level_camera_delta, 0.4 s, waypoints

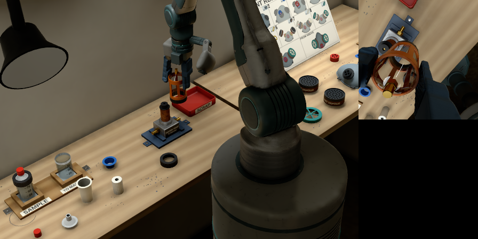R -43 1056 1604, 0 100 1, 85 0 -52, 57. Base. Camera 1279, -3 60 80, 100 6 0

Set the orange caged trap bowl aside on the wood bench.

R530560471499596501488
